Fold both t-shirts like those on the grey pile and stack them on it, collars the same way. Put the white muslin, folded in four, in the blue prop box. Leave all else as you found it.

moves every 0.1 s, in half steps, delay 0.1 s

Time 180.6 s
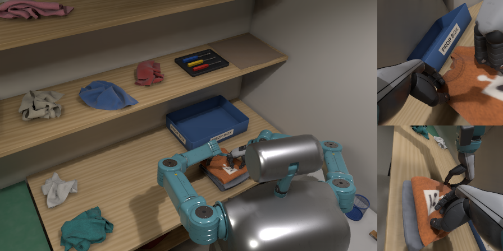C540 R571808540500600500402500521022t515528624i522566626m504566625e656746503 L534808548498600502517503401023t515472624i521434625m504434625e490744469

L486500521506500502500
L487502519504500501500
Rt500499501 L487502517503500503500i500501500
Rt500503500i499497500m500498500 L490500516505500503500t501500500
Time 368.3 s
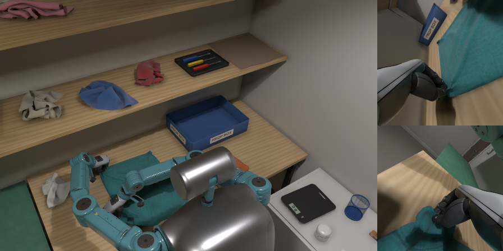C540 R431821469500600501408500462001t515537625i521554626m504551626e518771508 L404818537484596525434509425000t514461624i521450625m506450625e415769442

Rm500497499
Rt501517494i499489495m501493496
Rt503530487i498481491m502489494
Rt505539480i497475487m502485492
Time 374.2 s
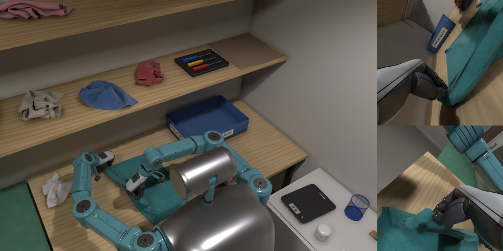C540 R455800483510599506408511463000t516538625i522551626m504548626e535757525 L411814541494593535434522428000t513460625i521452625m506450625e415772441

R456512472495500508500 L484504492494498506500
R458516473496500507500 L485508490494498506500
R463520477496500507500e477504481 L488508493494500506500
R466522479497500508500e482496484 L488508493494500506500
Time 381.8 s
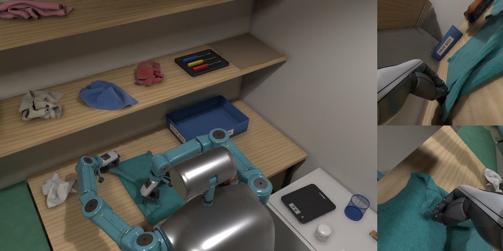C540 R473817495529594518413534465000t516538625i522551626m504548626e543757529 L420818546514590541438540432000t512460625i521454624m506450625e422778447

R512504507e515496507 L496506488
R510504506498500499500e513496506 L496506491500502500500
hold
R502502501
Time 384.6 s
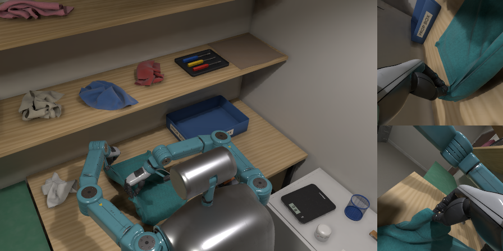C540 R450794480480597488410477463000t516539625i522551626m504548626e544761530 L413810542464592516437488423000t512459624i521455624m509447626e418759447

R481532488495502508500 L478528486495498508500e496500495
R485530490496500507500 L480526487497498508500
R493520493497500505500 L488516493
L495508497499500502500
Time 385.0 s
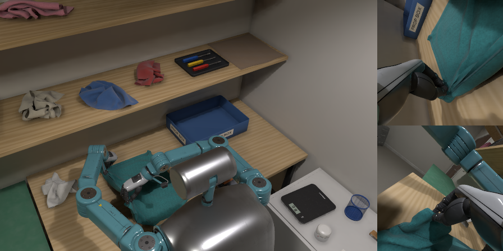C540 R446800478475596485411471464000t516539625i522551626m504548626e542767529 L408816539459590513439483423000t512459624i521455624m509447626e417760446

L500500500
hold
hold
hold
R490502494 L498500499
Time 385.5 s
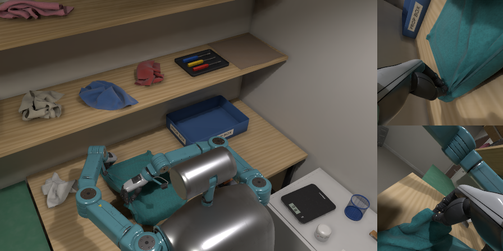C540 R446801477475595484411471464000t516539625i522551626m504548626e542768528 L408816538458590512439482423000t512459624i521455624m509447626e417760445

R481506488 L497500498
R475510484 L495500497
R471510482e470496484 L493502496
R468510482 L493502496
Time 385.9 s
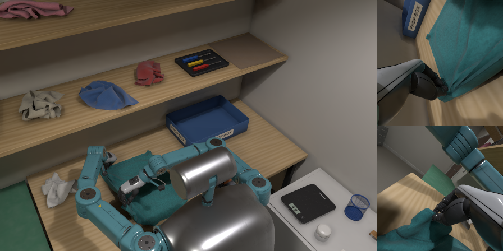C540 R442802475475595484411471464000t516539625i522551626m504548626e539769526 L407816538458590512439482423000t512459624i521455624m509447626e417761445

R468510480 L492502495
R468510480 L493500496498498499500
R470510481500500500500 L493502496
R475508484 L495502497
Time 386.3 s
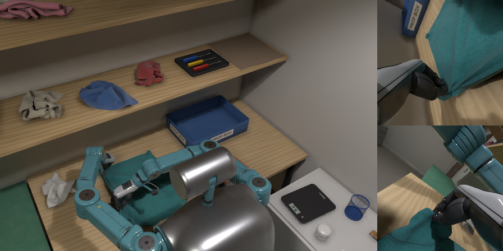C540 R436804471475596484411471464000t516539625i522551626m504548626e532769522 L406817537459590512439482423000t512459624i521455624m509447626e416761444

R480508487 L493502496
R488504493500500500500
hold
hold
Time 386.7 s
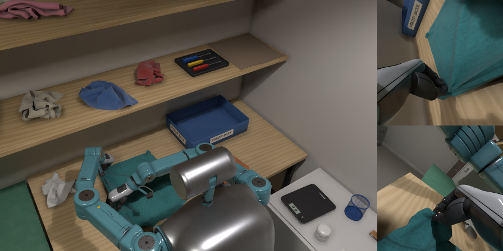C540 R431806468475596484411471464000t516539625i522551626m504548626e528770519 L405817536459590511439482423000t512459624i521455624m509447626e416761444

R500500500
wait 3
R507490504499500502500 L503496502498500503500
R514480509497500505500 L505492503497500505500
R520476513496500507500 L506490506497500508500
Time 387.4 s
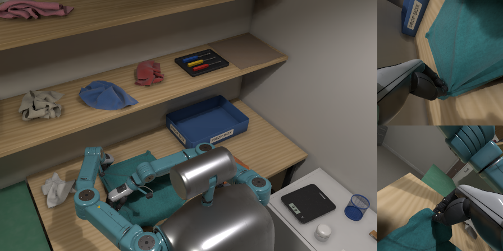C540 R432805468475595484411471464000t516539625i522551626m504548626e529770519 L405817536458590511439481423000t512459624i521455624m509447626e416761444

R522476514496500507500 L507492507497498508500
R524478515496500507500 L510492506496498507500
R527480517496500507500 L512492507496498507500
R529484518496500507500 L512492507495500508500
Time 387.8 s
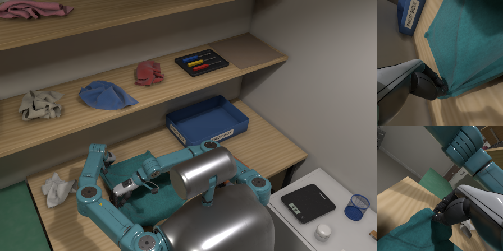C540 R436800471470593481413465465000t516539625i522551626m504548626e535770524 L406815538453588508441476423000t512459624i521455624m509447627e418759446

R532488518495498508500 L514494509495500508500
R535492520493498507500 L515494510495498508500
R537494523492500509500e550508522 L517496511494498510500
R539496525494500510500 L517496511495498511500
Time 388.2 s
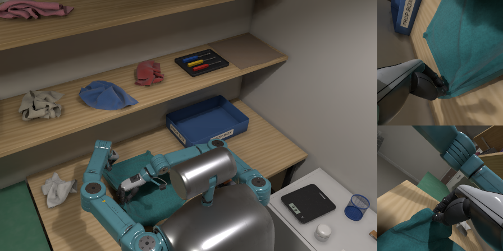C540 R443797475465591478415459466000t516539625i522551626m504548626e543772528 L409813539448586504443470423000t512459624i521455624m509447627e421757450

R541500526494500510500 L519496512495498511500
R537504523495500508500 L515500510494498510500
R536510522495500508500 L514502509495498508500
R532520520495500508500 L512506507496498507500
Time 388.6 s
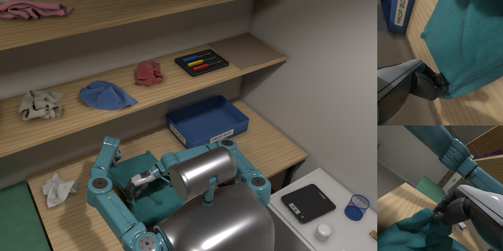C540 R451796480458587474419451469000t516539625i522551626m504548626e555775532 L412813541442581500447462424000t511459624i521455624m509447627e426755454

R530528519496500507500 L510508506496498507500
R529534518494500506500 L508512505496500507500
R529538518494500506500 L508510505497500508500
R527536517496500507500 L508510505497498508500
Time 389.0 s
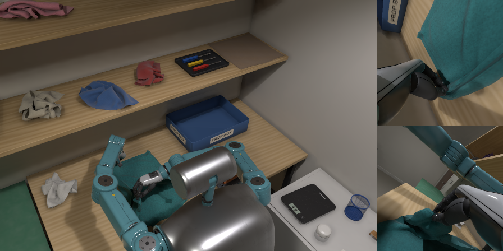C540 R457802485453583471422445471000t516539625i522552626m504548626e565780533 L414814543438578497450457425000t511459624i521455623m509447627e430756458

R525532516497500505500 L508508505496498507500
R525530516497500505500 L507508504496500507500
R524528515497498505500 L507508504497500505500
R520526513497498505500 L507508504497498505500
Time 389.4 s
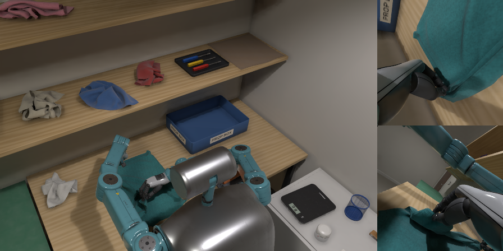C540 R463809488449580468424441473000t516539625i522552626m504548626e573784533 L416816544434575494453452426000t511459624i521456623m509447627e433757460

R519524512497500505500 L507506504497498505500
R520522510497500505500 L507506504497500505500
R518520509497500505500 L505504503498500503500
R508512505
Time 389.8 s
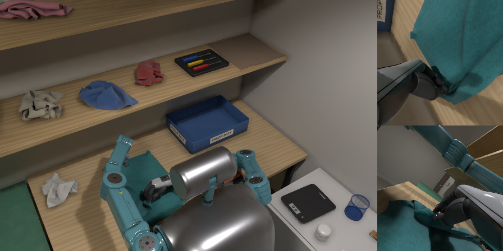C540 R467814491446577466427437474000t516539625i522552626m504548626e579790531 L417817544431572492455449427000t511459624i521456623m509447627e437758462

L500502500
R500500500
hold
hold
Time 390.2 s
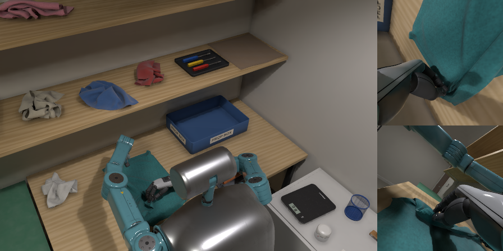C540 R468815491445576465427436474000t516539625i522552626m504548626e581793529 L417818545431572492455448427000t511459624i521456623m509447627e438758463

hold
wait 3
R502500501503500495500 L500500500502500497500
R503500502506500490500e493458519 L502500501504500493500
R505502503509500486500 L502500501506502490500
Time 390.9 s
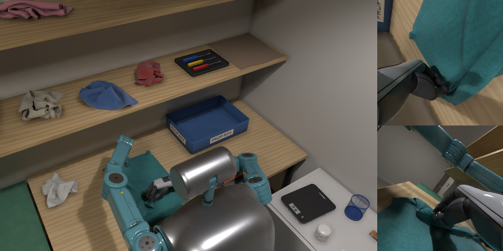C540 R468815491446577466427438473000t516539625i522552626m504548626e581792530 L418818545431572492455449427000t511459624i521456623m509447627e437758462

R507502504511500483500 L503500502507502488500
R508504505511500483500 L503500502509502486500
R507502504511500483500 L503498502509502486500e481494488
R508502503508500484500 L502498501507502488500
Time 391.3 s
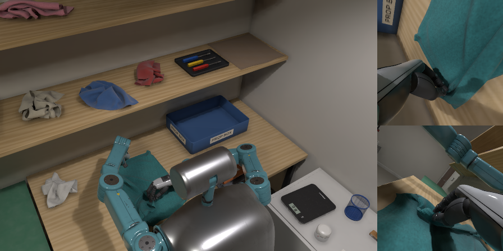C540 R470816493455585472420448469000t516539625i522552626m504548626e579782534 L418818545438578497450457425000t511459624i521456623m509447627e433758460

R505500503507500488500 L501498503506502490500
R503502502504500493500
R502500501502500497500
hold
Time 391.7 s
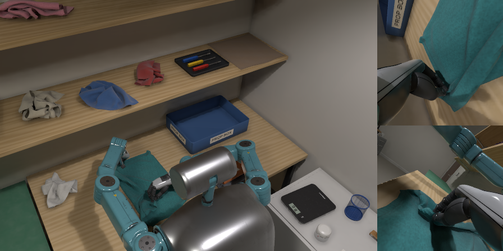C540 R471817493463590477416457467000t516539625i522551626m504548626e577778535 L419818546443582501446464424000t511459624i520456623m509447627e431758458

R500500500
hold
Rt504536481m502488492 L500500500501500498500t508467483i498517491
R503500502503500495500t503526488i498485492m501495495 L503500499504502493500t506477490i499508496m496509494
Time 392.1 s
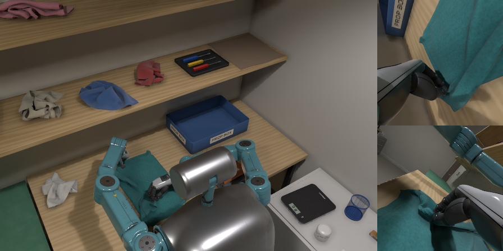C540 R471817493464590477416457467000t516539625i522551626m503548626e577778535 L419818546443582501446464424000t511459624i520456623m509447627e431758458

R505500503507500488500t501505496i499502498m501509498 L504500500507502488500t504499498i501490502m495495498
R507500504510500485500t500489499i498515500m501514500 L505500503510502485500t504513500i502478503m498488499
R508500505511500483500t499485500i496517500m501517500 L507500504512504481500t506516501i501479502m498487499
R508500505512500481500t499484501i497514500m500514500 L507500504513504480500t503515501i500483500m499490500
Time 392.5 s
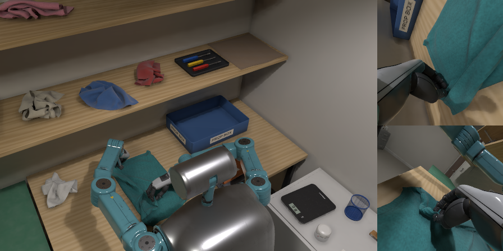C540 R473817494471594482413467465009t516535623i522560625m504559625e575775536 L420818546451587507442473423009t514465623i522442626m505438625e428759456

R508500505512500481500t500493501i499505500m500506500 L508500505511504479500t501506501i499493500m499496500
R510502506510502485500t500499500 L510502506510504480500i500498500
R512502507509500486500t500501500i501499500 L513502506510504485500i500501500
R512502507507500488500m500499500 L515502507509502486500
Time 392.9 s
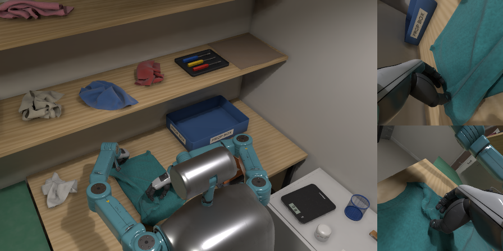C540 R476817496483598489409480463028t515525624i521568625m504568625e572770536 L423818548464592515437488423028t516474625i521431626m504432625e425763453

R514502509506500490500i500499500 L514502509509502486500
R514502509506500490500 L515502510507502488500
R514500509507500488500 L515502510507502488500
R514500509506500490500 L515502510507502488500
